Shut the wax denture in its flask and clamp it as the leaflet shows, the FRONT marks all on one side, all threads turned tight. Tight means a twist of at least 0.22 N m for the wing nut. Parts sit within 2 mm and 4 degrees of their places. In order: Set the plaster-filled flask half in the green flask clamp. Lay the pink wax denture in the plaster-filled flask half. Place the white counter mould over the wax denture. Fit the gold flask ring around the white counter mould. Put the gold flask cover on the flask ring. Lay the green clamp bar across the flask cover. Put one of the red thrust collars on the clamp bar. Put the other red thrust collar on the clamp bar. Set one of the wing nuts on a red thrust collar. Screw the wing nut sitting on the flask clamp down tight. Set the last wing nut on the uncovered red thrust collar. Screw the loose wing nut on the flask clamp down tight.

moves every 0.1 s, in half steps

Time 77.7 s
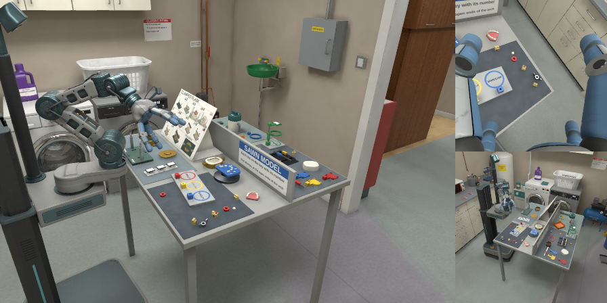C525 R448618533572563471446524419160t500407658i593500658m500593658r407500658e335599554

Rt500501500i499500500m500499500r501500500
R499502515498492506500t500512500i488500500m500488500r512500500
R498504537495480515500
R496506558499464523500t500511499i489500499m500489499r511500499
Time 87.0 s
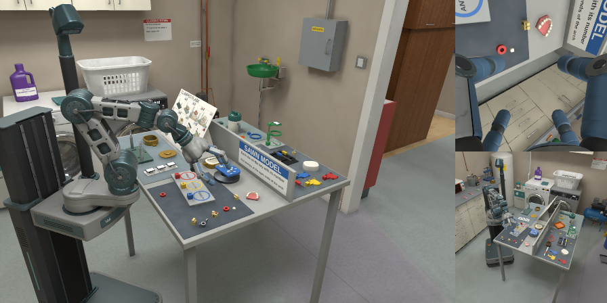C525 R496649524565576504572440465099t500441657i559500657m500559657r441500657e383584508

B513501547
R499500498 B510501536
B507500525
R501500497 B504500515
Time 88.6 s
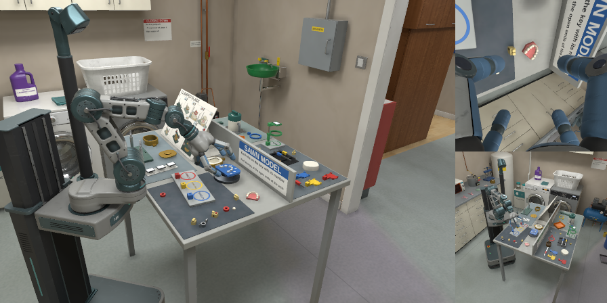C525 R498648537564576511575440473099t500441657i559500657m500559657r441500657e389584510

E660496
E659496
E649497
E631497
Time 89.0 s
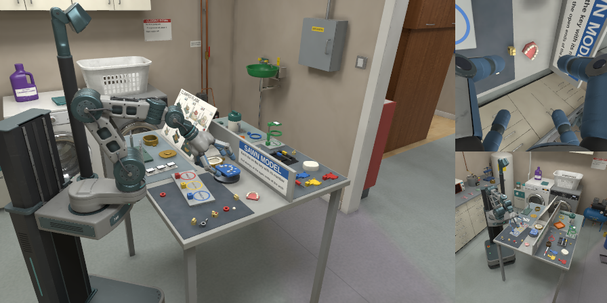C525 R498648537564576511575440473099t500441657i559500657m500559657r441500657e389584510

E606498
E575498
E543499
hold
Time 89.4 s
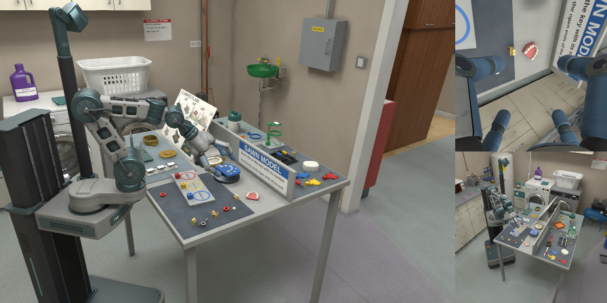C525 R498648537564576511575440473099t500441657i559500657m500559657r441500657e389584510

hold
hold
hold
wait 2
R498504527490488504500
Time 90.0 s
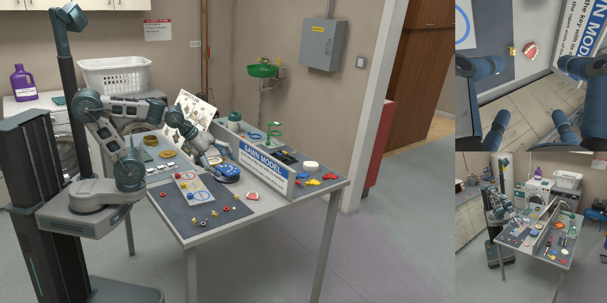C525 R498648537564576511576440474099t500441657i559500657m500559657r441500657e389584510

R495508555481474507500
R491512584478462507500
R489516596479452501500
R488518602482448495500
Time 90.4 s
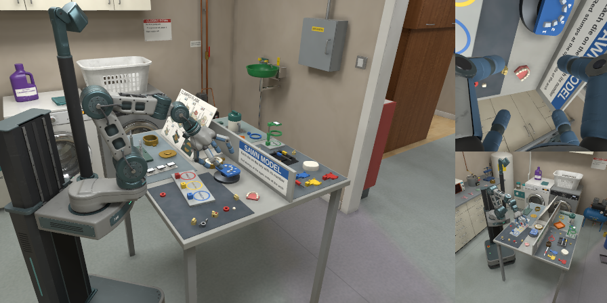C525 R496651555558580517580441507099t500441657i559500657m500559657r441500657e395581513

R488520605483446492500
R486520606480446494500
R488520605474448500500
R490520605466450510500
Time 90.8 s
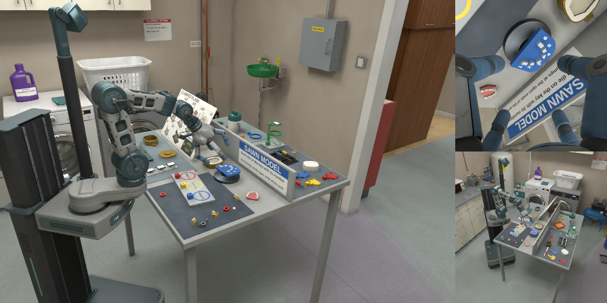C525 R493656577551583524569444546099t500441657i559500657m500559657r441500657e404579520

R491522602459450521500
R492522597457452529500
R495524593460454534500
R495528593464452537500
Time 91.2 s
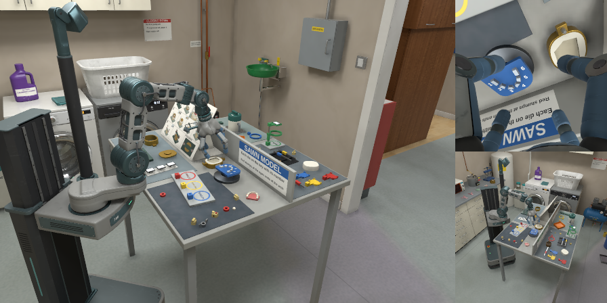C525 R491661598524597510555478581099t500441657i559500657m500559657r441500657e421580541

R494534596468450536500
R493544594479450530500
R494552584489454524500
R496554554497468514500
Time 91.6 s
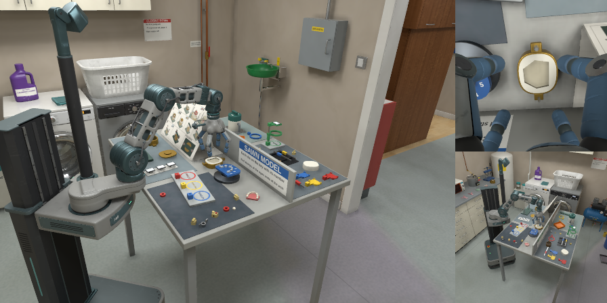C525 R489671616501600499526500597099t500441657i559500657m500559657r441500657e437592564

R500550526500484507500
R501530506
hold
hold
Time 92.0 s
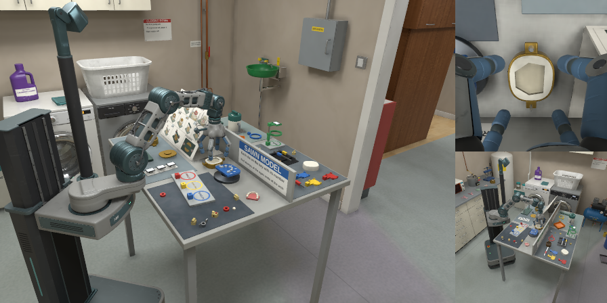C525 R489677618499600500522501598099t500441657i559500657m500559657r441500657e440596567

R500498500
hold
R498508501
R497524499502500499500
R497536499
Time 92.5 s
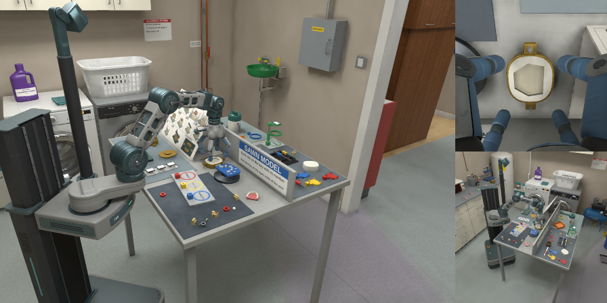C525 R488679618500600500522500598099t500441657i559500657m500559657r441500657e440596567

R499540498
R500538500
R502534499
R500526500
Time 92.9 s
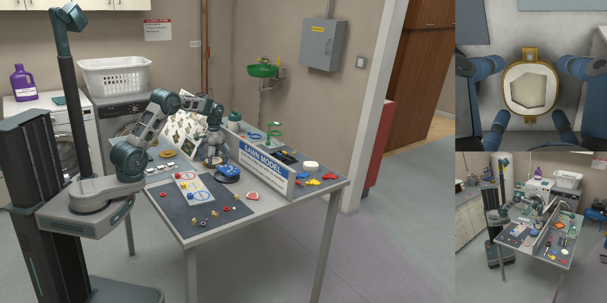C525 R488687618500600500522500598099t500441657i559500657m500559657r441500657e442597568

hold
R500502500
hold
Rt500505500i495500500m500495500r505500500
hold
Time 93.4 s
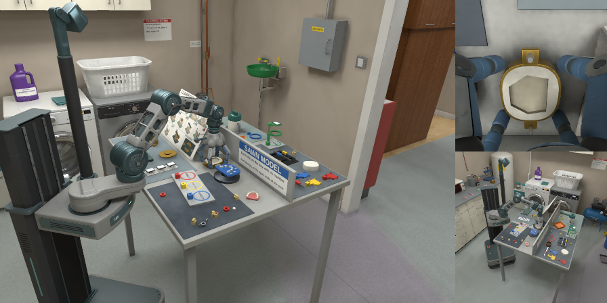C525 R489688618500600500522500598098t500442657i559500658m500559658r442500658e442598568

Rt500505500i495500500m500495500r505500500
Rt500505500i495500500m500495500r505500500
Rt500505500i495500500m500495500r505500500
Rt500499500i495500500m500495500r505500500
Rt500503499m500495499r505500499
Rt500508499i488500498m500487498r513500498
Rt500515498i480500496m500480496r520500496
Ri478500495m500479495r522500495
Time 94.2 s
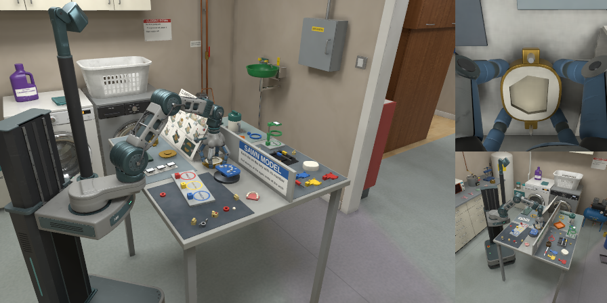C525 R488689618500600500522500598084t500448657i551500657m500552657r448500657e442598568

hold
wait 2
R501476497
R501448497
R499418498502502499500
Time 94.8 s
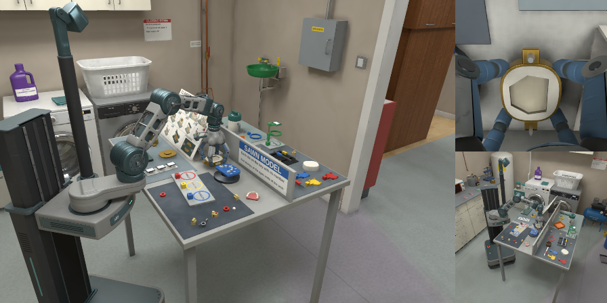C525 R489684618500600500522500598084t500448657i551500657m500551657r448500657e441597567

R496400500502502496500
R489388502510502489500
R484384501518504479500
R477384498529508470500
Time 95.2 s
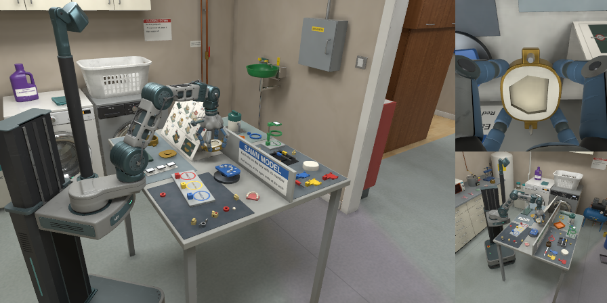C525 R487662618508599507524491597084t500448657i551500657m500551657r448500657e433588560

R469386500537510465500
R454394503544516465500
R438404503547522470500
R415434508550530485500
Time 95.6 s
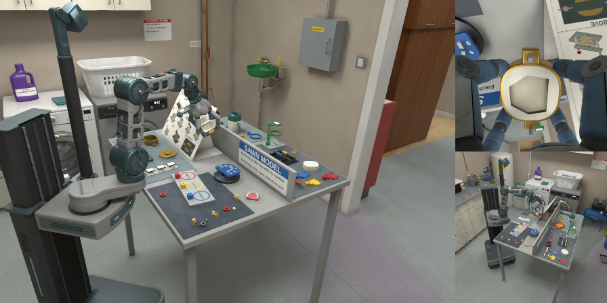C525 R479640619534588534528456585084t500448657i551500657m500551657r448500657e414579539

R398462514548534501500
R390484517539536518500
R387494516530536529500
R386498517525534536500
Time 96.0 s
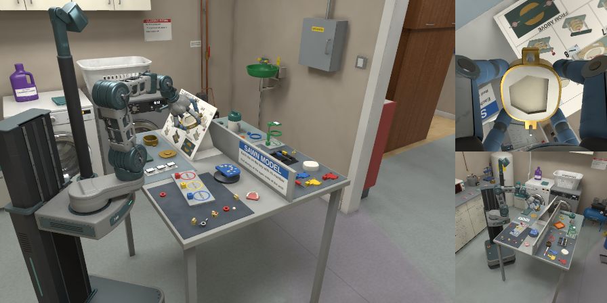C525 R457635623538578549552438559084t500448657i551500657m500551657r448500657e403580526

R386498517524534539500
R387496519524534539500
R389496518523534540500
R386498517519534542500
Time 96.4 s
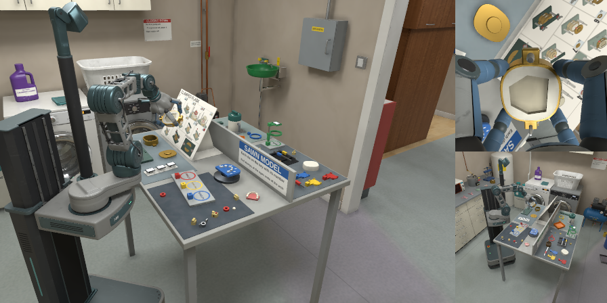C525 R433635627529579554580448531084t500448657i551500657m500551657r448500657e400582522

R387498516518534543500e488512500
R389500518509536544500t500514497i480499495m500480496r521499495
R390504520496536547500i480499495r521499495
R393518522478536547500i480499496r521499496
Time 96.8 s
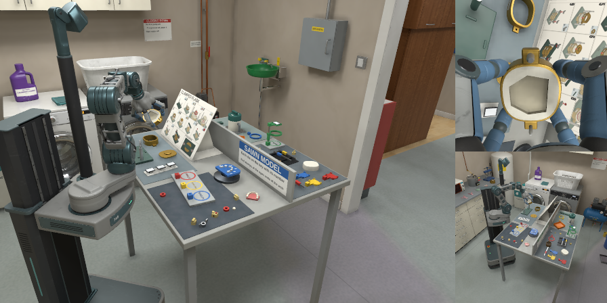C525 R409636631518583553597476505084t500448657i551500657m500551657r448500657e397583525

R402534521461536543500i480499496r521499496
R422562518449532535500i480499496r521499496
R443586514446524522500i480499496r521499496
R464604511450516515500i480499496r521499496
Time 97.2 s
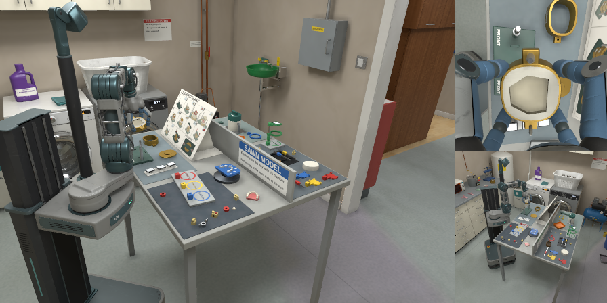C525 R391649634504598520599499485084t500448657i551500657m500551657r448500657e393578549

R476610508459512509500i480498496r521498496
R486612504475508506500i480498496r521498496
R491608501489504502500i480498496r521498496
R496590498i480498496m499480496r521498496
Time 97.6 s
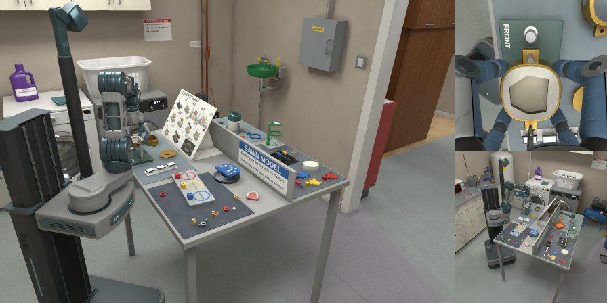C525 R387673635500600499598499479084t500448657i551500657m500551657r448500657e391580569

R499566498i480498496m499480496r521498496
R502534499i480498496m499480496r521498496
Ri480498496m499480496r521498496
Ri480498496m499480496r521498496
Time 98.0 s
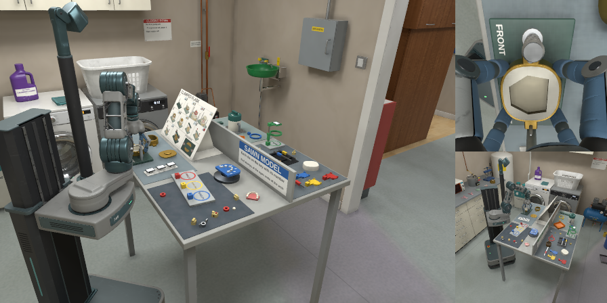C525 R387682635501600499598499479084t500448657i551500657m500551657r448500657e390581573

R502496499i480498496m499480496r521498496
Ri480498496m499480496r521498496
Ri480498496m499480496r521498496
Ri480498496m499480496r521498496
R502498499501500502500i480498496m499480496r521498496
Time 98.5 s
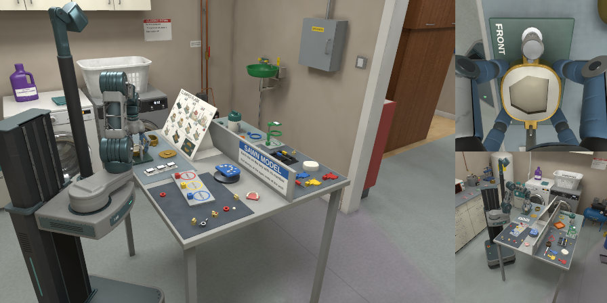C525 R387682635500600499598499479084t500448657i551500657m500551657r448500658e391581572

R502500499i480498496m499480496r521498496
R503508498i480498496m499480496r521498496
R502514499i480498496m499480496r521498496
R500510500i480498496m499480496r521498496
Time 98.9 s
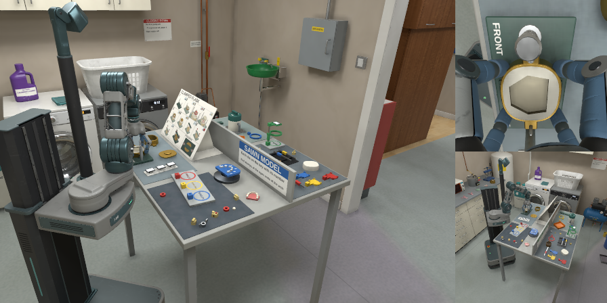C525 R387684635500600499598500479084t500448657i551500657m500551657r448500658e391582573

Ri480498496m499480496r521498496
Ri480498496m499480496r521498496
Ri480498496m499480496r521498496
Ri480498496m499480496r521498496
R500502500t500507499i490499498m499490498r511499498
Rt500500499i501500500m500499500r501500500
Rt500498500i502500500m500502500r498500500
Rt500496500i504500500m500504500r496500500
Rt500495501i506500500m500506500r494500500
Rt500495501m500506500
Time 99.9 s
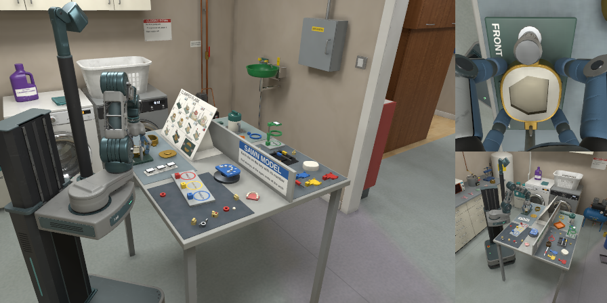C525 R387685635500600499598500479092t500444657i555500657m500555657r444500658e391582574

Rt500497500m500503500r497500500
Rt500499500i501500500
R502486499
R502466499
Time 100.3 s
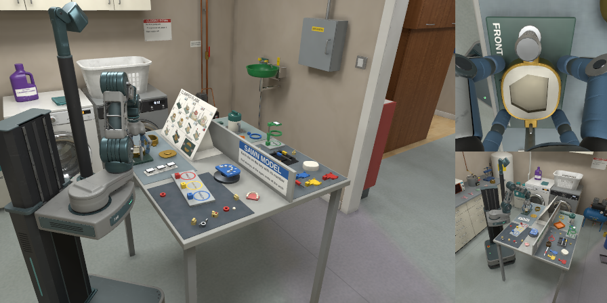C525 R387683635500600499598500479098t500441657i558500657m500558657r442500658e391582573

R500448500t500512500i488500500m500488500r512500500
R499438498
R504428495504502500500t500512500i488500500m500488500r512500500
R515412490511502498500t500503499i495500499m500495499r505500499
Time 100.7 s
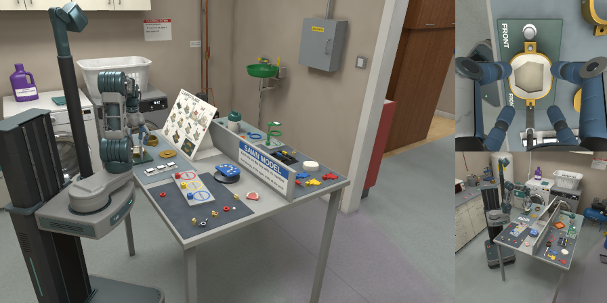C525 R388669634500600502598500478074t500454658i547500657m500547657r453500658e391580566

R529402479523504495500t500510498i485500497m500485497r515500497
R540404470536506494500t500503499i495500499m500495499r505500499
R553412460547510489500t500510498i485500497m500485497r515500497
R564422455554512485500t500498502i504500502m500505502r496500502
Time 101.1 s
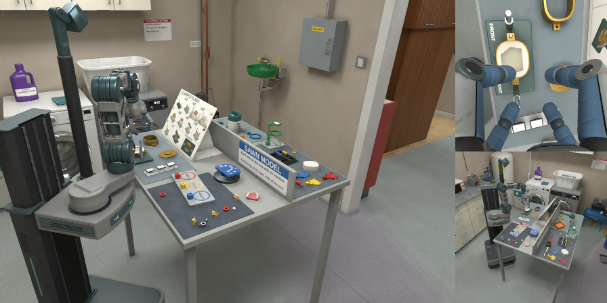C525 R398649628507595530596502473055t500461656i536500655m500536655r464500656e395579541

R572434450553512483500t500497502
R578446447548514482500i508500502m500508502r492500502
R587458450533516482500t500498500
R593468460517516485500
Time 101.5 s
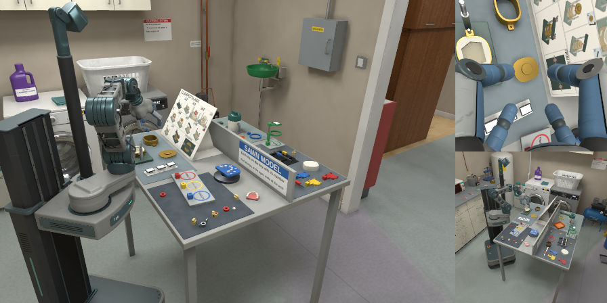C525 R413639619520581555594500465067t500457658i542500657m500543657r457500658e399590513

R599478462504518488500
R599486455499520491500
R594492446495518492500
R590496441495518492500
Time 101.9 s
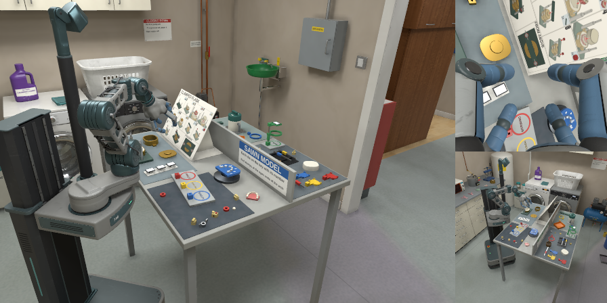C525 R436635608534579551588493452067t500457657i543500657m500543657r457500658e397591507

R588498438496518493500
R587498431494520494500
R587500431494520494500
R588500438494518494500
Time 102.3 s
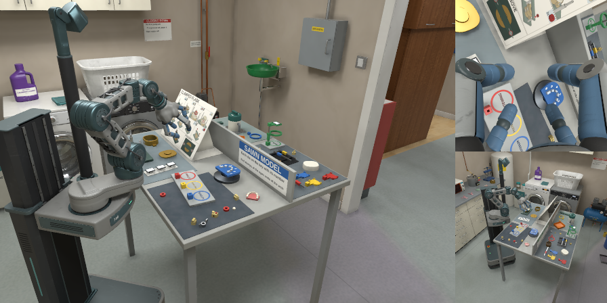C525 R454635594544579543580488441067t500457657i543500657m500543657r457500658e393590503

R592500440494518494500
R593500442494518494500
R593500444495518496500
R594500443495518496500
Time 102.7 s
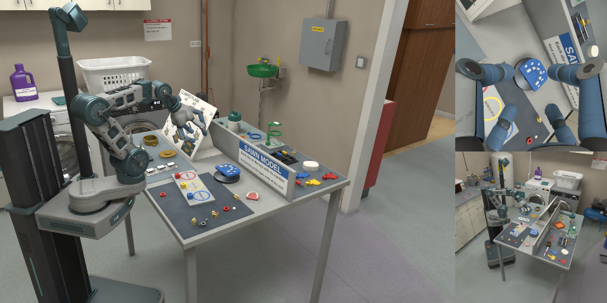C525 R474635582551579534571483432067t500457657i543500657m500543657r457500658e392586506

R594500443498518497500
R594502443498516497500
R594504443498516497500
R594508443496518498500
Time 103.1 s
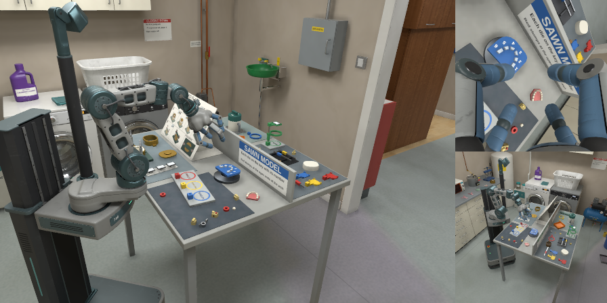C525 R495636569556579526562480424067t500457657i543500657m500543657r457500658e398581511

R593514444495516503500
R592524447494516513500
R591536450491516527500
R588548452486514542500
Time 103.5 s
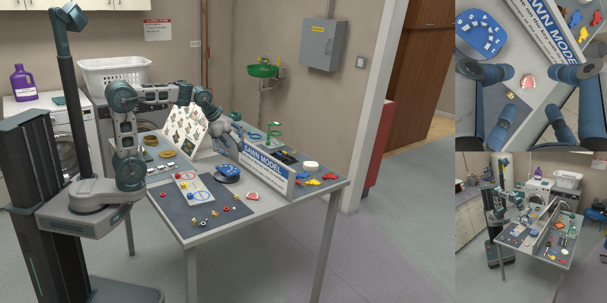C525 R514642558546588514556484419067t500457657i543500657m500543657r457500658e414578519

R583560455484512550500
R578570458485510554500
R569580464487510551500
R561590469490510541500
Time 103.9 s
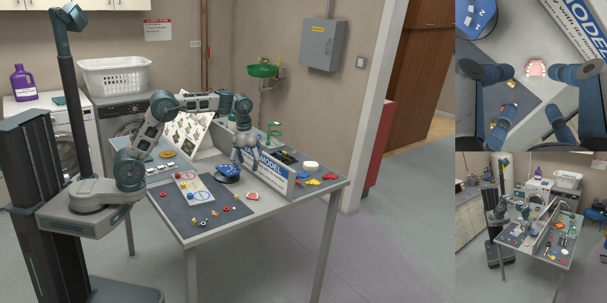C525 R528658549510599502554497416068t500457657i543500657m500543657r457500658e448588528

R548598475494508528500
R533604482497504514500
R520594490
R508574495500502500500
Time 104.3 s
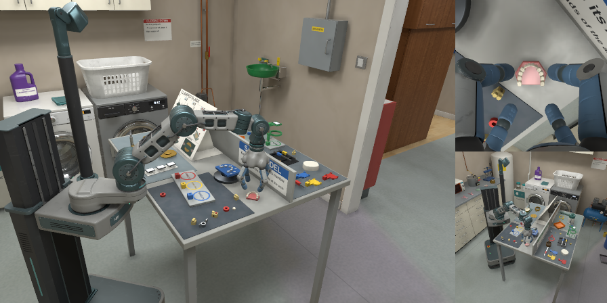C525 R534678545500600500551500414068t500457657i543500657m500543657r457500658e464602530

R502548499
R500522500
hold
R500498500
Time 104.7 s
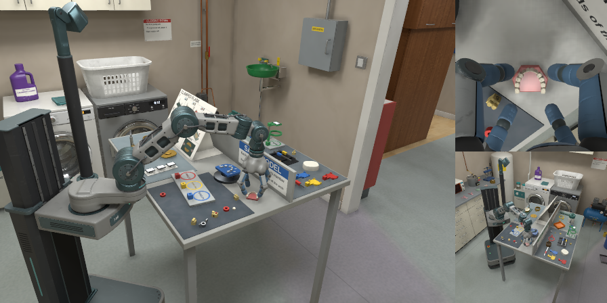C525 R534683545500600500551500414068t500457657i543500657m500543657r457500658e465604530

hold
R500502500
R498512501
R498522501
R498528501
